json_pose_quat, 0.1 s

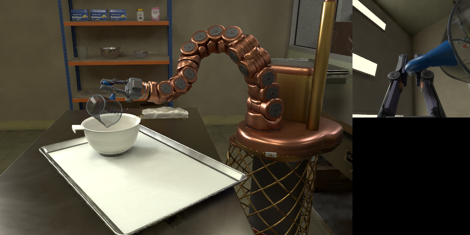R 656 -325 267, 89 -39 23, 40 43 -81, 11. Camera 1277 603 488, -70 -65 -30, -68 73 -1
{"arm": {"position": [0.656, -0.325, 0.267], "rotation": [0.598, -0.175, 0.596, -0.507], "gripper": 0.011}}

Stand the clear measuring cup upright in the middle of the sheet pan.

{"arm": {"position": [0.664, -0.310, 0.270], "rotation": [0.564, -0.216, 0.616, -0.506], "gripper": 0.000}}
